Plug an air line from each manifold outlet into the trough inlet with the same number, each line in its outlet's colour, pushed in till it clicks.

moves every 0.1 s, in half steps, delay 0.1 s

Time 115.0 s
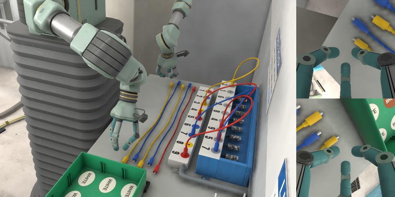C531 R482666449483588456403477490024t500480647i517510647m483510647e477572420 L531666584512588546573524435025t500520647i518490647m483490646e542571610

R498498499 L499498497
R499498497 L500498496
hold
R498498499
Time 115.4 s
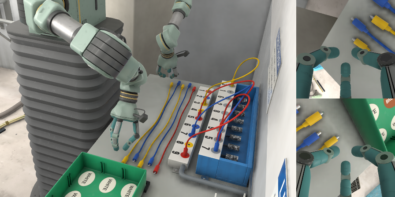C531 R482666449483588456403477490024t500480647i517510647m483510647e477572420 L532666583512588546573524435025t500520647i518490647m483490646e542571609

hold
hold
R501508496497500497500 L504508500499500497500
R507520492497500492500 L510520497498498495500
R513536488493502484500 L517538496497498492500
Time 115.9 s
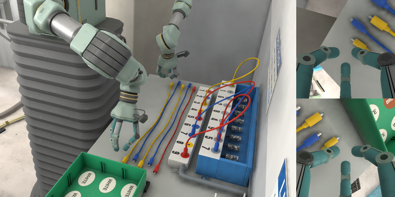C531 R483667448485588455403478490024t500480647i517510647m483510647e477573420 L532667583513588545573522436025t500520647i518490647m483490646e542572609

R517544485492502482500 L521546495497498490500
R513544488493502484500 L519544495497498490500
R507536492 L510534497
R500524500494502498500 L499522497503498497500
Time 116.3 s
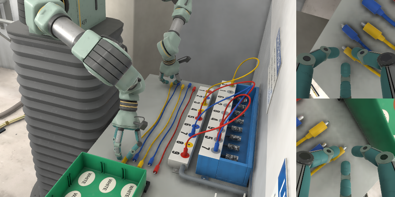C531 R486675446492587452401486492024t500480647i517510647m483510647e477579422 L536675582516588544575518436025t500520647i518490647m483490646e542577607

R491514505491506505500 L492514499512496498500
R487506512487510512500 L488506497518492498500
R483502515485514518500 L486504499523490501500
R481502516482516519500 L483502500525490501500
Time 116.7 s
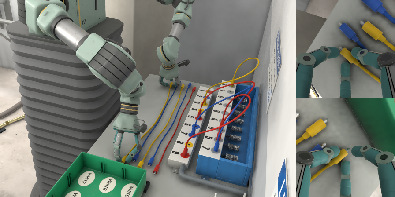C531 R484677447485584447402480498023t500480647i517510647m485509646e481582426 L535677582515584552578523441024t500520647i518490647m484490646e542580601

R480502518481516521500m497501501 L481502499527490502500
R478502517481516521500 L478502500528490500500
R478502517481516521500 L479502498528490500500m498499501
R478502517482516519500m497501501 L481504499527490502500
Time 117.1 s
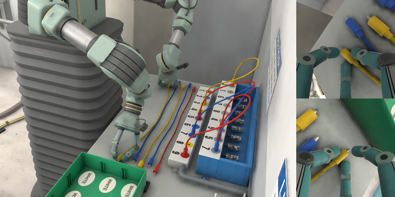C531 R480677450470574440405469510022t500481646i517510647m484510646e487585434 L532677582512574566581531450023t500519646i518490647m484490646e543583590

R482504514482514519500t500499501m497501501 L483504500525490501500t500502501
R487504510483510517500m497501501 L487504499523492501500
R493504508483506515500t500498501 L491504501522496500500t500503501m498500501
R499502508487504512500m496501501 L496502500517498500500
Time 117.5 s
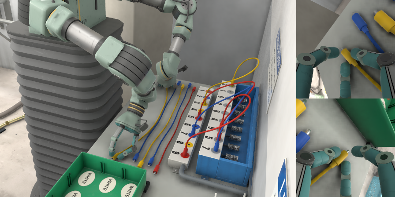C531 R478677451459564435410462520022t500482646i517510647m484510646e491589442 L530677582509564576583537459023t500518646i518490647m484490646e541587581

R503502510488502508500t500497502 L497502501514500501500t500504502m497500501
R505502510493500506500 L497502501
Rt500502501i496497500m502498501 Lt500499502i496503500m502502501
Rt500504500m503497500 L499502504502500501500t500496501i495503500m504503500
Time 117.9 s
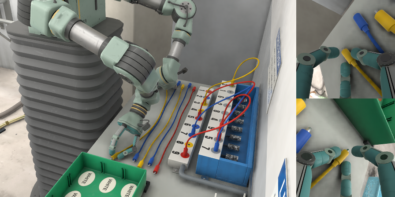C531 R479677453455559432412460523022t500483647i516510647m483511647e493590447 L530677581509559580583540462022t500518646i517490647m484490647e541588577

Ri496497500m504496500 Lt500496500
R498502499500500500500t500502499i497498498m503497498 L497502503t500497499i495503498m505503498
R498500499t500503499i496498498m504496498 Lt500498499m504504498
R498500499t500503499i496498498 Lt500497499i496502498m505504498
